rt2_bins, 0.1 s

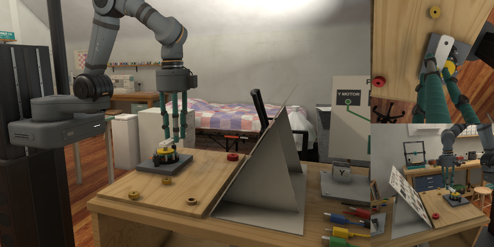R 525 32 120, 1 0 -100, -50 -86 0, 39. Base. Camera 890 -716 330, -40 90 -20, 92 40 -2

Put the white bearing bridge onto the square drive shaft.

0 119 132 127 128 128 128 185 128 128 128
